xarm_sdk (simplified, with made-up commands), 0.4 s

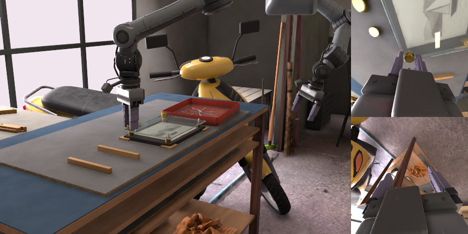R -67 -121 832, 30 0 -95, -73 65 -23, 94. L 423 600 918, 0 0 -100, -82 57 0, 32. Base. Camera -167 1670 1260, 36 -90 -25, -93 -37 0
right.set_servo_cartesian([-67.3, -121.2, 831.7, -166.6, 11.0, -129.2])
right.set_gripper_position(850)
left.set_servo_cartesian([422.7, 600.0, 918.3, -179.9, -0.1, -124.9])
left.set_gripper_position(288)
base.move(0.0, 0.0, 0.0)

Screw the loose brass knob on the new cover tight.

right.set_servo_cartesian([-67.3, -121.2, 831.4, -166.6, 11.1, -129.2])
left.set_servo_cartesian([422.5, 600.5, 918.3, -180.0, 0.0, -122.7])
left.set_gripper_position(0)
base.move(0.0, -0.2, 0.0)
